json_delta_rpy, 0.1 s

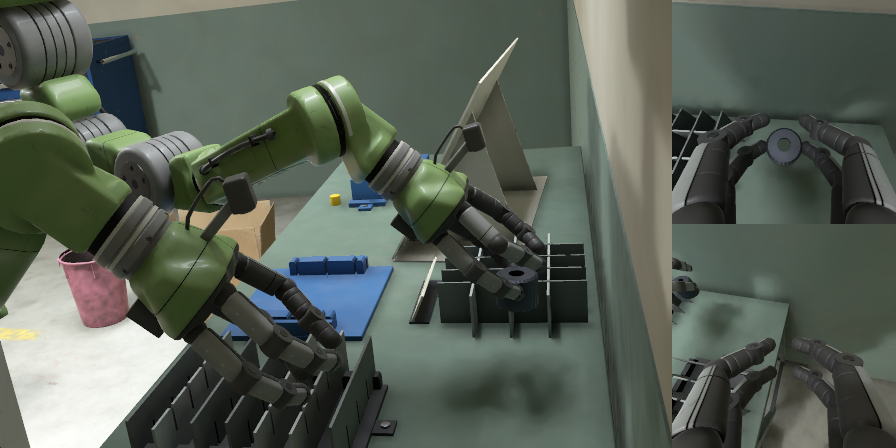R 599 -305 166, 69 16 -71, 23 -97 0, 17, tips 18 -16 146, 18 17 146, -18 17 146, -18 -17 146. L 745 -28 129, 75 3 -67, 4 -100 1, 32, tips 18 24 147, 18 -24 147, -18 -27 148, -18 28 148. Base. Camera 798 -843 469, -27 91 -32, 96 25 -12

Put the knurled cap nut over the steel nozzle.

{"left": {"position": {"x": -21.8, "y": 2.9, "z": 1.2}, "rotation": {"roll": 0.0, "pitch": 0.2, "yaw": 1.0}, "grip": 0.26, "middle": {"middle_x": 0.0, "middle_y": 1.1, "middle_z": -0.1}, "ring": {"ring_x": 0.0, "ring_y": -1.2, "ring_z": 0.0}}}
